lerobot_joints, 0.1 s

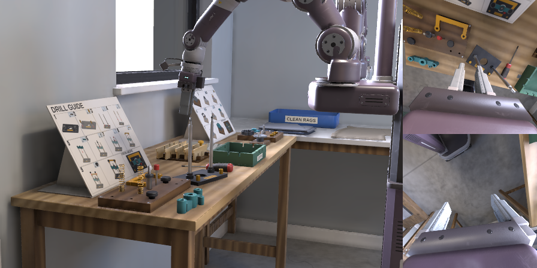R joints 92 0 24 123 0 33 13, 51 -463 305, 0 0 -100, 96 -27 0, 94. L joints -6 31 27 80 -3 35 -166, 527 147 242, 12 2 -99, 10 -99 -1, 26. Torso joints 871. Base. Camera -83 1644 407, 34 -93 -15, -94 -35 2
{"right_j1.pos": 92.3, "right_j2.pos": 0.2, "right_j3.pos": 24.4, "right_j4.pos": 122.9, "right_j5.pos": 0.3, "right_j6.pos": 32.6, "right_j7.pos": 13.0, "right_grip.pos": 100, "left_j1.pos": -5.9, "left_j2.pos": 30.8, "left_j3.pos": 27.2, "left_j4.pos": 80.0, "left_j5.pos": -3.4, "left_j6.pos": 35.2, "left_j7.pos": -165.7, "left_grip.pos": 28, "t1.pos": 871.0, "forward.pos": 0.0, "left.pos": 0.0, "turn_left.pos": 0.0}

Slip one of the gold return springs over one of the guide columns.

{"right_j1.pos": 92.2, "right_j2.pos": 0.1, "right_j3.pos": 24.4, "right_j4.pos": 122.9, "right_j5.pos": 0.3, "right_j6.pos": 32.6, "right_j7.pos": 13.0, "right_grip.pos": 100, "left_j1.pos": -0.6, "left_j2.pos": 25.4, "left_j3.pos": 33.6, "left_j4.pos": 84.6, "left_j5.pos": -16.7, "left_j6.pos": 19.7, "left_j7.pos": -148.6, "left_grip.pos": 39, "t1.pos": 870.9, "forward.pos": 0.0, "left.pos": 0.0, "turn_left.pos": 0.0}
